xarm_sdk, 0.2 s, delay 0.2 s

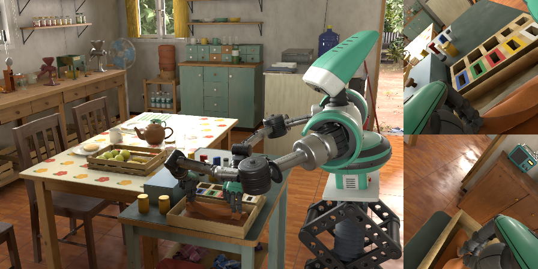R 361 235 866, 1 -1 -100, -5 100 -1, 0, tips 14 44 124, 25 52 126, 5 57 124, -10 43 56, -22 42 51. L 554 236 878, -1 -1 -100, -8 100 -1, 0, tips 14 -40 122, 24 -44 123, 5 -52 124, -10 -43 56, -22 -42 51. Base. Camera -79 1595 1594, 38 -88 -29, -92 -39 -2
right.set_servo_cartesian([361.4, 234.8, 865.8, -179.5, 0.5, -177.2])
right.set_gripper_position(0)
right.move_thumb(14.0, 44.4, 123.7)
right.move_index(24.9, 52.1, 126.2)
right.move_middle(5.4, 56.7, 124.1)
right.move_ring(-10.0, 43.1, 55.6)
right.move_little(-21.9, 41.6, 50.6)
left.set_servo_cartesian([554.0, 236.3, 878.0, -179.4, -0.4, -175.3])
left.set_gripper_position(0)
left.move_thumb(14.4, -40.3, 122.3)
left.move_index(24.3, -43.7, 123.2)
left.move_middle(5.2, -52.0, 124.3)
left.move_ring(-10.0, -43.1, 55.7)
left.move_little(-21.9, -41.9, 50.8)
base.move(0.0, 0.0, 0.0)

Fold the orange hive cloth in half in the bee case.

right.set_servo_cartesian([360.2, 249.1, 860.4, -179.6, 0.6, -177.3])
right.move_thumb(17.8, 67.4, 112.6)
right.move_index(19.9, 37.7, 119.7)
right.move_middle(5.5, 48.1, 120.4)
right.move_ring(-10.4, 42.7, 55.8)
right.move_little(-21.4, 41.5, 50.9)
left.set_servo_cartesian([553.6, 253.9, 862.4, -179.4, -0.4, -176.9])
left.move_thumb(17.4, -55.6, 116.1)
left.move_index(20.4, -37.3, 120.0)
left.move_middle(5.1, -43.1, 119.9)
left.move_ring(-10.2, -43.4, 55.5)
left.move_little(-21.6, -41.9, 50.8)
base.move(0.0, -0.1, 0.0)
